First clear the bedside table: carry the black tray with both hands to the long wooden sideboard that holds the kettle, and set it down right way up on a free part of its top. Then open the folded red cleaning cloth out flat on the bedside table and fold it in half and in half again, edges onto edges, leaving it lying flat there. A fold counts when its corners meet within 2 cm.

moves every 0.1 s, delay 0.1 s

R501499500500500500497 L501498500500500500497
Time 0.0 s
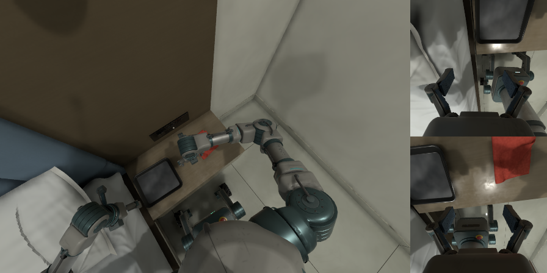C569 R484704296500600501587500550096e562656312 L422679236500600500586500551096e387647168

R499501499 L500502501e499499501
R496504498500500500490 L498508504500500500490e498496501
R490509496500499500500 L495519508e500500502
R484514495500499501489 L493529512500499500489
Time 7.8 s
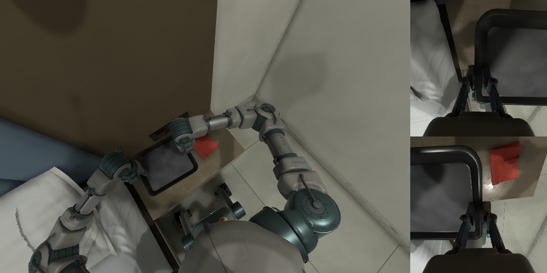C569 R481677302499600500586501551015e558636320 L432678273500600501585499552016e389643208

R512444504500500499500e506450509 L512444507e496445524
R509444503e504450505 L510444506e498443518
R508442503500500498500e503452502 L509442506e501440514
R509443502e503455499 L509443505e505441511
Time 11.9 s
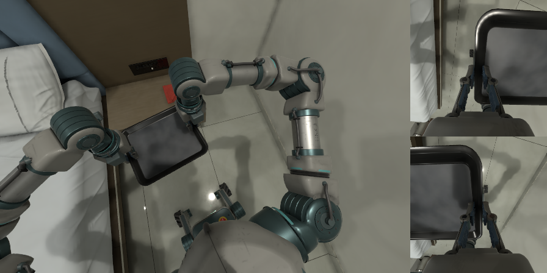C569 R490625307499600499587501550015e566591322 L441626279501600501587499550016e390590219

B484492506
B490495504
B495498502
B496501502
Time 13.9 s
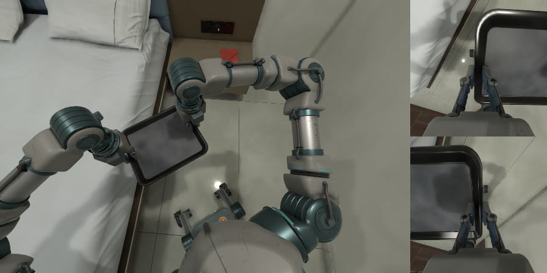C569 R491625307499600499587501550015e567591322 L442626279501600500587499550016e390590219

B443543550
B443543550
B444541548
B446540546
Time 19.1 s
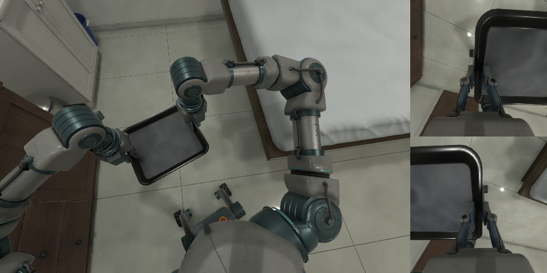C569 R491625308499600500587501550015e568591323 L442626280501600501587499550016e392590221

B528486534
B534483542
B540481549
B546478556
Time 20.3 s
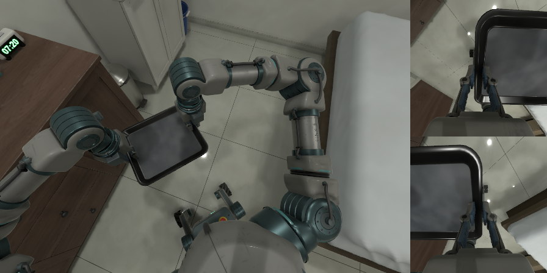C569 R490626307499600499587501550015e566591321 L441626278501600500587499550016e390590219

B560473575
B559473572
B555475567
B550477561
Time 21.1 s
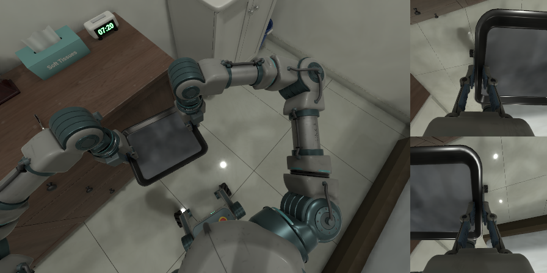C569 R490625307499600499587501550015e566591321 L441626278501600501587499550016e390590218

B519490525
B512494516
B506497507
B507499503
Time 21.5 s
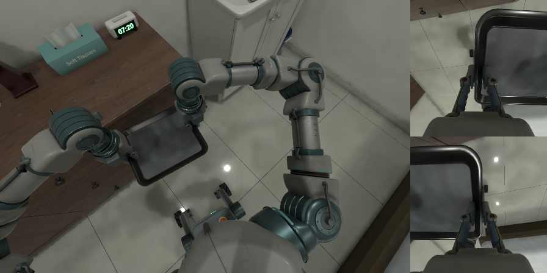C569 R490625306499600499587501550015e566591321 L441626278501600500587499550016e390590218

B516499505
B529498509
B541497513
B550497516
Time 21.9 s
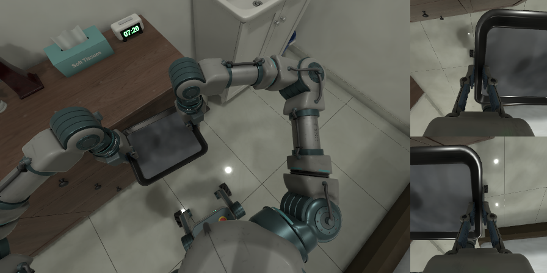C569 R490625308499600500587501550015e566591323 L441626279501600501587499550016e390590220

B557496519
B561496521
B562496521
B561497520
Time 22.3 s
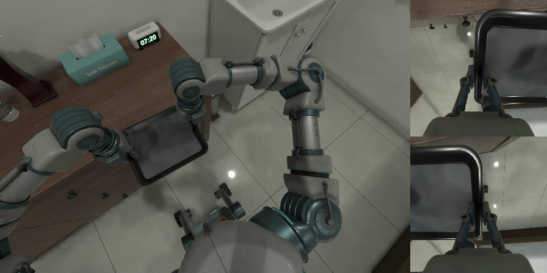C569 R490626307499600499587501550015e567591322 L441626279501600501587499550016e390590219

B556497519
B549497517
B540497514
B530498510
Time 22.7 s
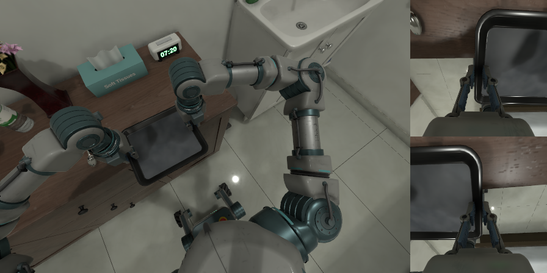C569 R491626307499600499587501550015e567591321 L442626278501600500587499550016e391590218

B517499505
hold
hold
hold
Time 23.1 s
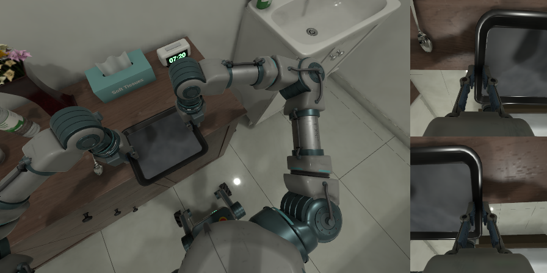C569 R491625306499600499587501550015e567591321 L442626278501600500587499550016e391590218

hold
hold
hold
hold
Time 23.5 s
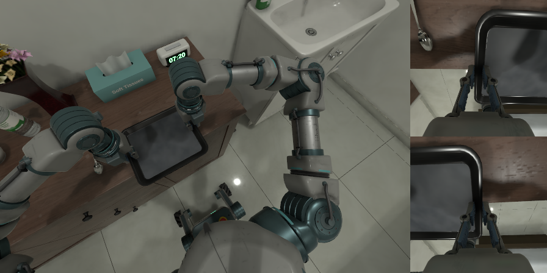C569 R491626307499600499587501550015e567591322 L442626279501600501587499550016e391590219

R498500503500500500500 L498500503500500500500
R494502509 L494502508
R488504516 L489504515
R483505522501499499500 L484505521500499502500
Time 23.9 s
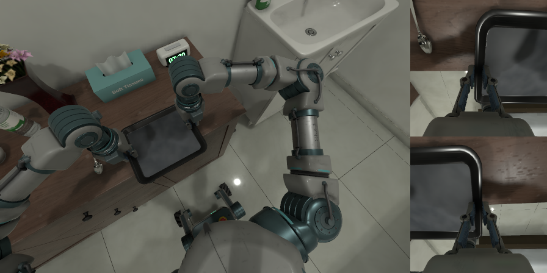C569 R489626309498600498587502550014e566592322 L440626281502600501587497549016e390591220

R480506527 L481506525500498502500
R479507529502499500500 L480507527
R480508528 L480509527
R481509526502499499500 L482510524500499502500
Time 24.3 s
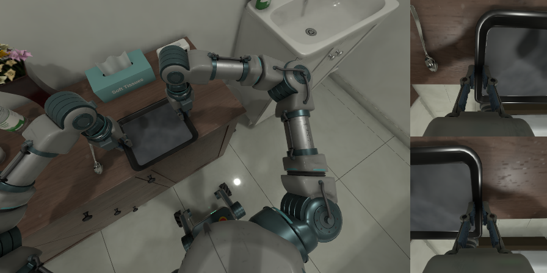C569 R481629320499600498586502551014e559594322 L432630291502600501586497551016e392593223

R485511520e482502498 L486511518
R490511514e487505499 L490512513500499502500
R495508508e491505500 L494509508e505502507
R497505503 L497505503
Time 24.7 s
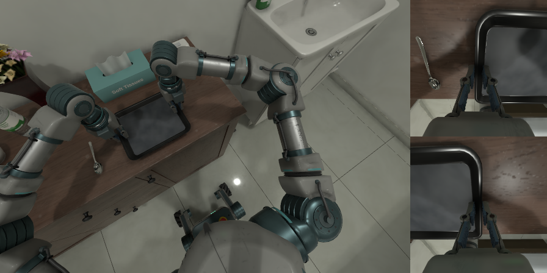C569 R474635330499600498585502552014e553596322 L426635300503600501586497551016e394596227

R500501500 L499501500
hold
hold
hold
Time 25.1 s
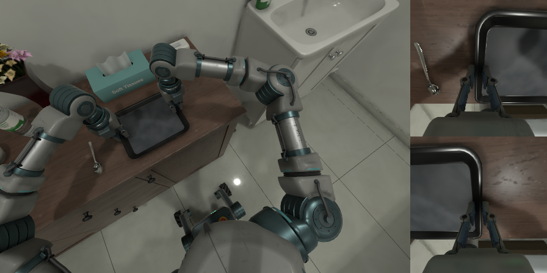C569 R473637331499600499585502552014e552597322 L425637301502600502586497551016e394597227

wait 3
L500498498
R501498498
hold
hold
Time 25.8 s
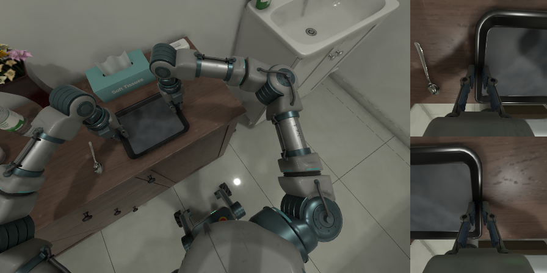C569 R473637331499600499585502552014e552597322 L425637301502600502586497551016e394597227

hold
R501499500 L500499499
R501501500 L500501499
R501503499 L501503499
R502503499 L501504499
R501503499 L500504499
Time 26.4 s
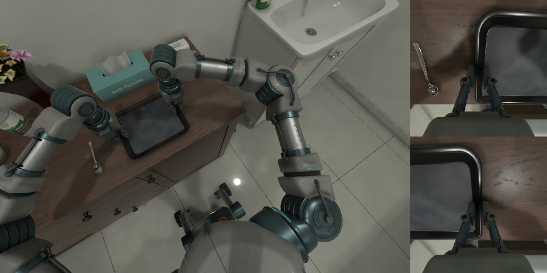C569 R473638331499600498585502552014e552598322 L425638301502600502586497552016e394597227

R501498499500500500500 L501498499500500500500
R501497499501500499500 L500498499500500501500
L500498499
hold
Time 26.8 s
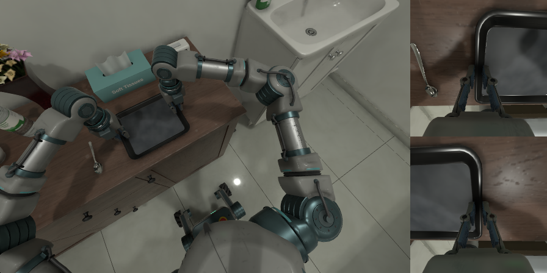C569 R473639331498600498586502552014e553598322 L425639301503600502586496551015e393598227

hold
hold
R501498499501499498510 L500498499499500502510
R501499499501499499500 L500499499498499502509
R500500499501500500522 L500500499499499502523
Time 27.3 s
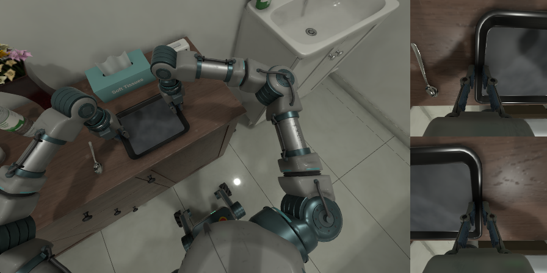C569 R473638331499600499585501552016e552598322 L425639301503600502586497551015e393598227

R501499500 L501499499
R501496499500500500508 L501496499500500501513
R500492499 L501492499
R500488499 L501488499
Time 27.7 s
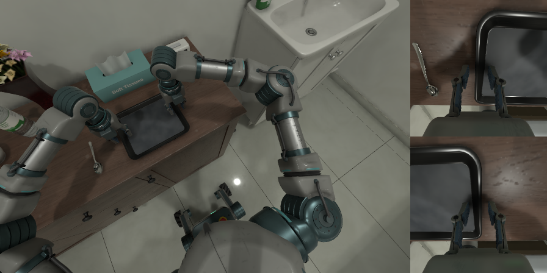C569 R474638331499600499585501552040e552598322 L425639301501600501585499552041e394597227

R501481499 L501480500
R502474497 L503473498
R508471487 L509471488
R516473476500500500496e511483498 L516473477500500500495
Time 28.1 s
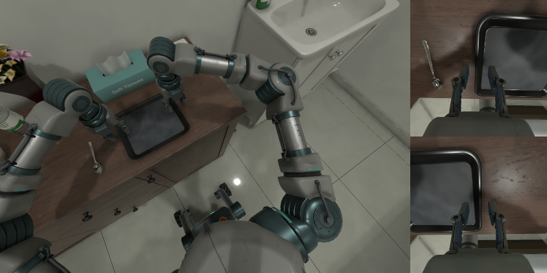C569 R474631330499600499585501552040e552595321 L425631301501600501585499552041e395594228

R522479467e517485499 L522480467
R526486461e520492500 L526487461e494486483
R527493459e520497500 L527493459499500499500e493482482
R527495459e518498500 L528494460e495488484
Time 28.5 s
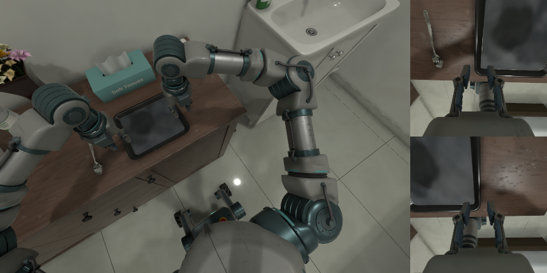C569 R482622317499600500585501552036e560588321 L434623288500600501585499552036e393588221

R524498464499500499500e514500500 L525498464e496496488
R519499472 L519499472
R510499484 L510499484
R504499494 L504498494
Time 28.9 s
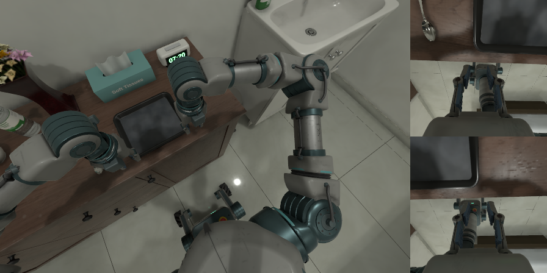C569 R492621303499600500585501552036e567587321 L444622273500600501585499552036e390584215

hold
hold
hold
hold
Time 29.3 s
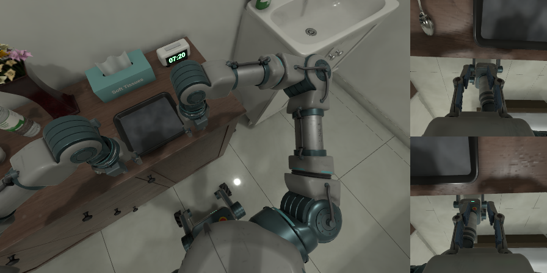C569 R493622301499600499585501552036e568587321 L445622272501600501585499552036e390584215

B499500499
B495502496
B489504492
B484506487
B479507483
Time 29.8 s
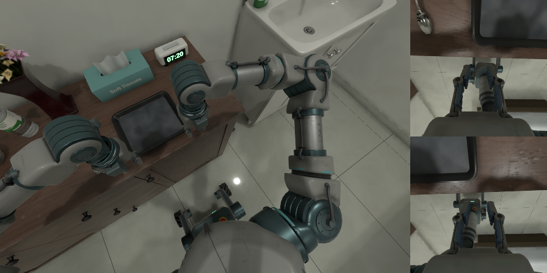C569 R493622301499600499585501552036e568587320 L445622271501600500585499552036e390584214

B473509479
B468511475
B463514471
B459515468
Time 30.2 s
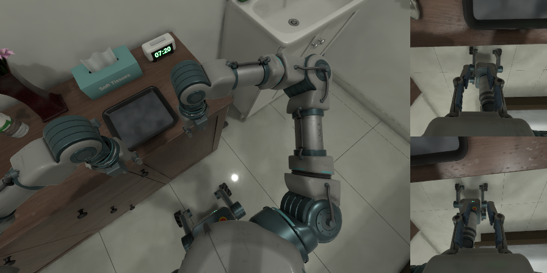C569 R493622301499600499585501552036e567587320 L445622271501600500585499552036e390584214

R499498498 B454517464
B450518461
B446520458
B444521456
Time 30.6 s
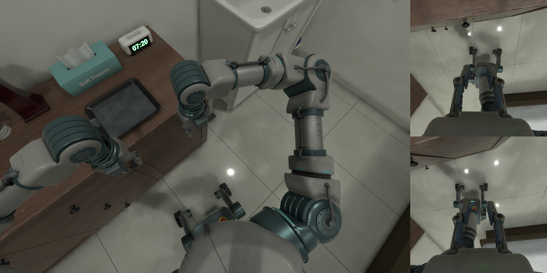C569 R493621301499600499585501552036e567587320 L445622271501600500585499552036e390584214

B441523453
B438524451
B436525450
B434525448
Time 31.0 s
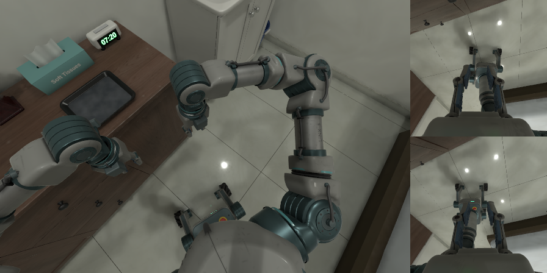C569 R492621301499600499585501552036e567587320 L444622271501600500585499552036e389584214

B434525447
B433526447
B433527447
B433526447
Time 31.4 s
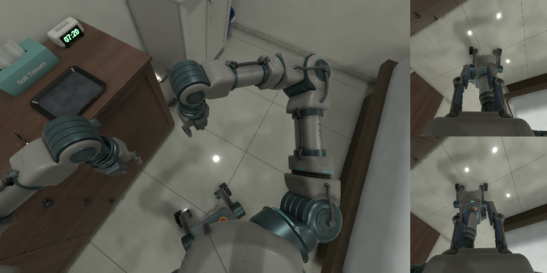C569 R492621301499600499585501552036e566587320 L444622272501600500585499552036e389584214

B432526446
B434526448
L500499499 B435525449
B438524450
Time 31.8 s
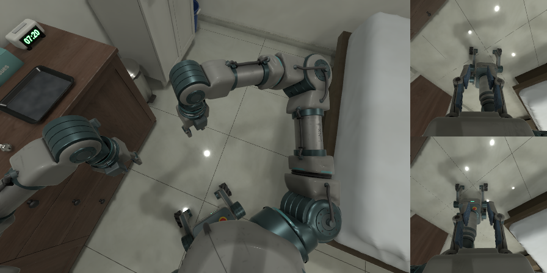C569 R492621301499600499585501552036e566587321 L444622272501600500585499552036e389584215

B439523452
B443522455
B446520457
B449519460
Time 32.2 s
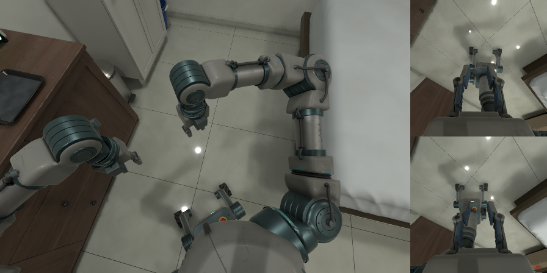C569 R492621301499600499585501552036e567587321 L444622272501600501585499552036e389584215

B452518463
B457516466
B462514469
B466512473
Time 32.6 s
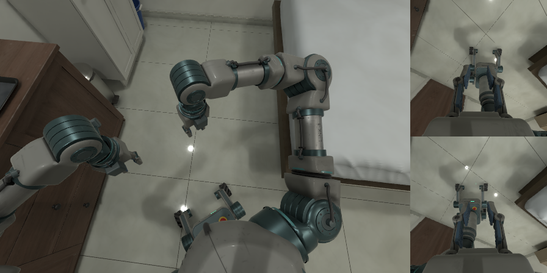C569 R493621301499600499585501552036e567587321 L445622272501600501585499552036e390584215

B471510477
B476508482
B481507486
B487505490
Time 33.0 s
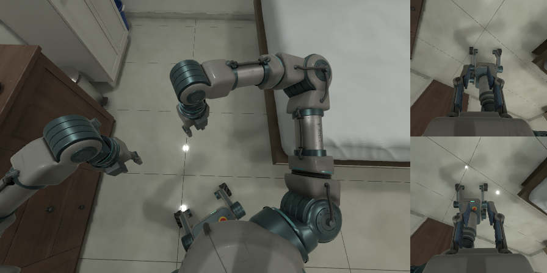C569 R493621301499600499585501552036e567587321 L445622272501600501585499552036e390584216

B493503493
B497500497
B497496496
B494489492
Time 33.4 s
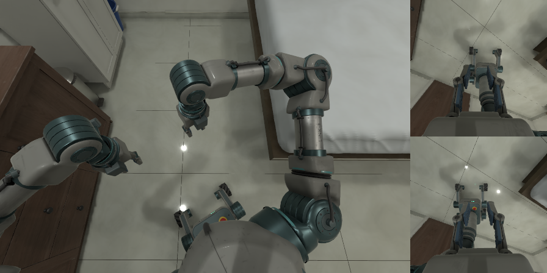C569 R493621301499600499585501552036e568587321 L445622272501600501585499552036e391584215

B490482486
B486476480
B483470474
B479464470
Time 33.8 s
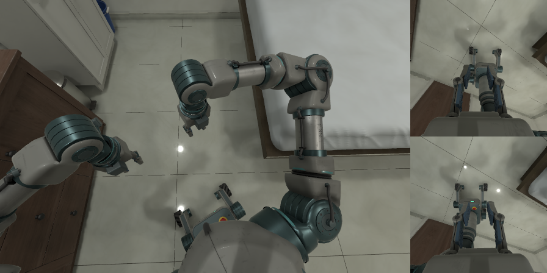C569 R494621302500600500585500552036e571587322 L446622273502600501585498552036e393584217

B476460466
B472455461
B470451457
B468448454
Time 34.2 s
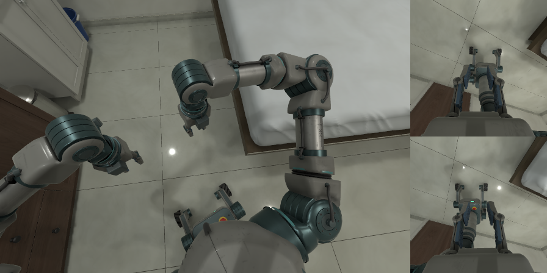C569 R494621302500600499585501552036e570587321 L446622272501600501585499552036e392584216

B466446452
B464443450
B463441448
B463440448
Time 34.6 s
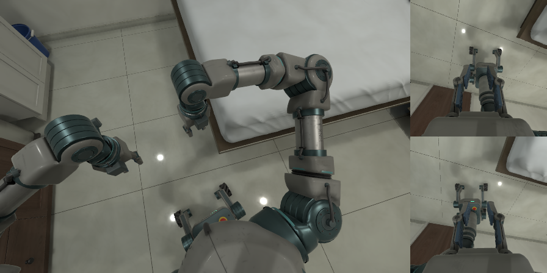C569 R493621301500600499585501552036e569587321 L445622272501600501585499552036e391584216

B463440448
B463441448
B464443450
B465445451
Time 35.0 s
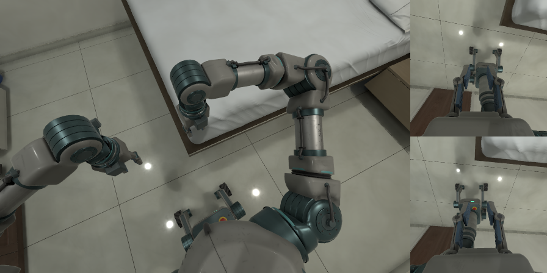C569 R493621301499600499585501552036e567587320 L445622272501600500585499552036e390584215

B467448454
B469451457
B472455461
B475459464
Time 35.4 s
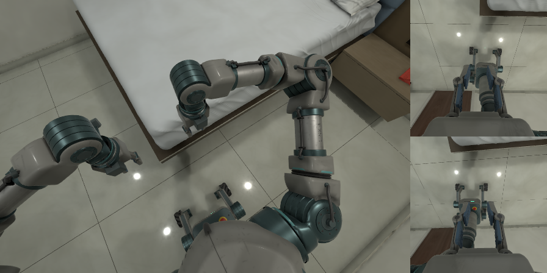C569 R492621301499600499585501552036e566587320 L444622272501600500585499552036e389584214

B479464469
B482469473
B486475479
B489482484
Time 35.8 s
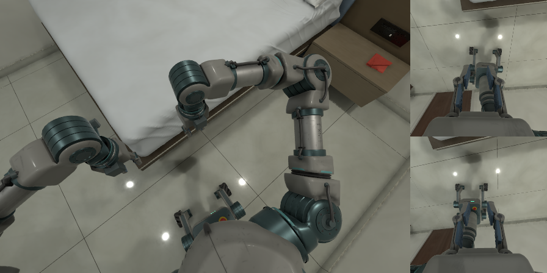C569 R492621301499600499585501552036e566587320 L444622271501600500585499552036e388584214

B493489490
B497495495
B501497497
B506493494
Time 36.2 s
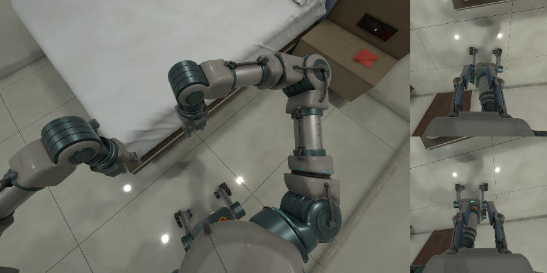C569 R491621301499600499585501552036e565587320 L443622271501600501585499552036e388584214

B510487489
B514480485
B518474480
B521469475
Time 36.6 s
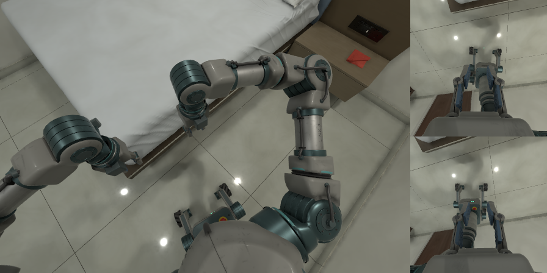C569 R494621302500600500585500552036e570587322 L445622273502600501585498552036e392584217

B524466470
B528461466
B531457463
B533453460
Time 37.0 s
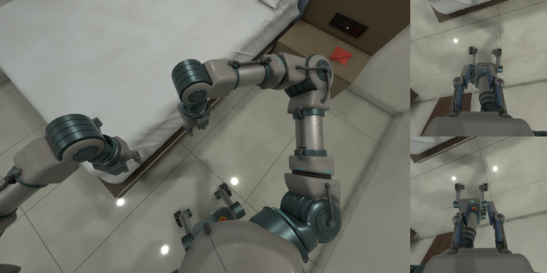C569 R494621302499600500585501552036e570588322 L446622273501600501585499552036e392584217

B535450456
B537446454
B539444453
B539442451
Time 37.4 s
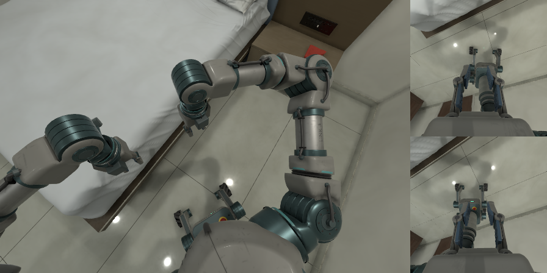C569 R494621302499600499585501552036e570587322 L446622272501600501585499552036e392584217

B540441450
B540442451
B540442451
B539443451
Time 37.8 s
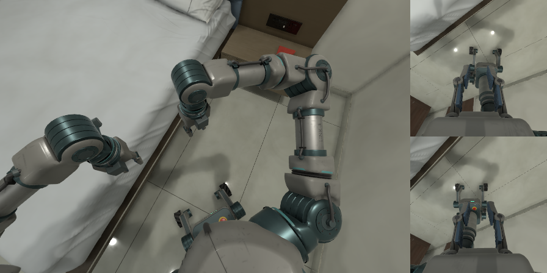C569 R493621301499600499585501552036e569587321 L445622272501600501585499552036e391584216

B537445453
B536447455
B535449457
B533453460
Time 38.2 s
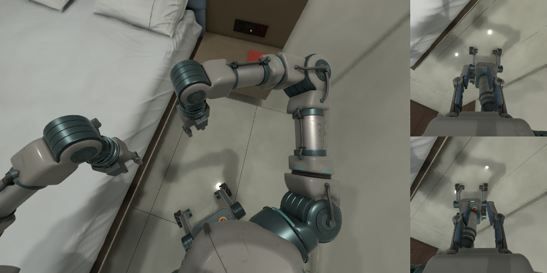C569 R493621301499600499585501552036e568587321 L445622272501600501585499552036e390584215

B530457463
B527461466
B523466471
B521471475
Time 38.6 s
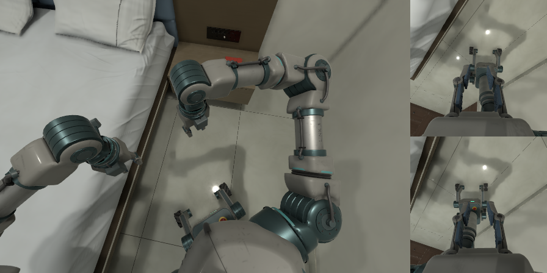C569 R493621301499600499585501552036e567587320 L445622271501600500585499552036e390584214

B517477480
B513483484
B509488489
B505494495
